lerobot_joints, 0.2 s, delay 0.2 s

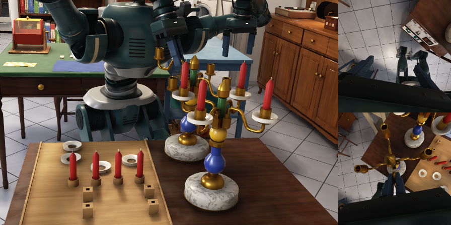R joints 134 37 -101 122 -74 75 64, 385 -74 279, 40 15 -91, 36 -93 0, 7. L joints 136 77 -99 135 -56 108 -117, 260 282 252, 0 0 -100, 0 -100 0, 110. Torso joints 320. Base. Camera 1258 -733 543, -75 55 -36, 57 82 7
{"right_j1.pos": 134.1, "right_j2.pos": 36.7, "right_j3.pos": -100.6, "right_j4.pos": 122.2, "right_j5.pos": -74.0, "right_j6.pos": 74.7, "right_j7.pos": 63.8, "right_grip.pos": 6, "left_j1.pos": 136.3, "left_j2.pos": 76.5, "left_j3.pos": -98.7, "left_j4.pos": 134.7, "left_j5.pos": -55.9, "left_j6.pos": 107.5, "left_j7.pos": -117.2, "left_grip.pos": 100, "t1.pos": 320.5, "forward.pos": 0.0, "left.pos": 0.0, "turn_left.pos": 0.0}

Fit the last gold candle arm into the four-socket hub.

{"right_j1.pos": 131.5, "right_j2.pos": 34.9, "right_j3.pos": -102.1, "right_j4.pos": 120.5, "right_j5.pos": -77.3, "right_j6.pos": 72.7, "right_j7.pos": 64.0, "right_grip.pos": 0, "left_j1.pos": 136.3, "left_j2.pos": 76.6, "left_j3.pos": -98.7, "left_j4.pos": 134.7, "left_j5.pos": -55.9, "left_j6.pos": 107.5, "left_j7.pos": -117.2, "left_grip.pos": 100, "t1.pos": 320.5, "forward.pos": -0.2, "left.pos": 0.0, "turn_left.pos": 0.0}
